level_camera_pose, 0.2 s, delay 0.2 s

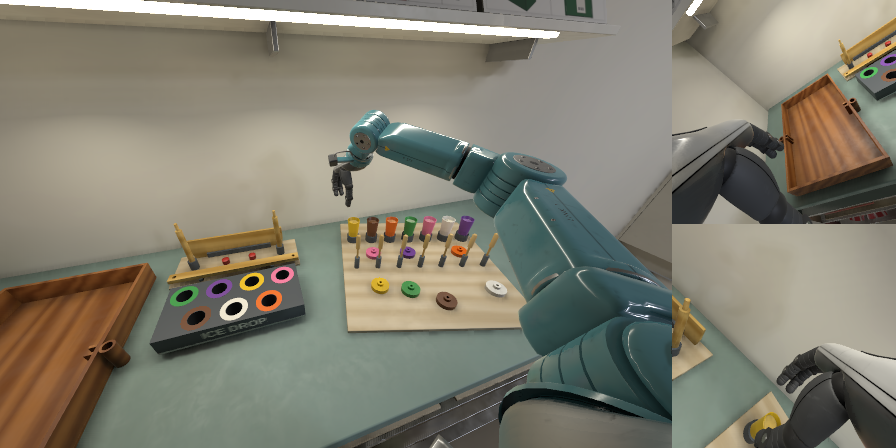R 21 290 595, 0 100 0, -34 0 94, 57, tips 15 11 124, 24 82 125, 6 83 125. L -485 187 -104, 0 100 0, 62 0 -79, 96, tips 15 12 123, 21 -106 124, 4 -106 125. Base. Head -38 33. Camera 502, 0 54 84, 100 0 0
R505573399500600500466500594057t500500500i500500500m500500500 L379547224500600500562500421096t500500500i500500500m500500500 B500500500 E500500

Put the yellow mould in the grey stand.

R514590412500600500470500596057
